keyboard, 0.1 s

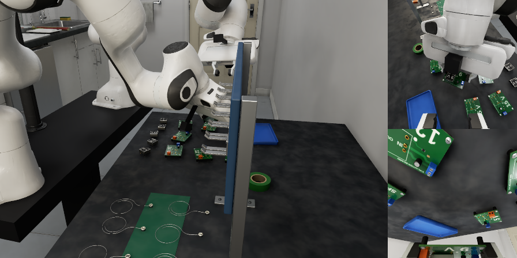R 64 388 909, 39 86 33, -68 2 74, 64. L 101 260 1003, -19 73 -65, -90 14 41, 36. Camera 1274, 0 42 91, 100 -1 0

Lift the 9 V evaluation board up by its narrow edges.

R> r2 s1 q5 l2 x16 L> a2 f13 s13 e1
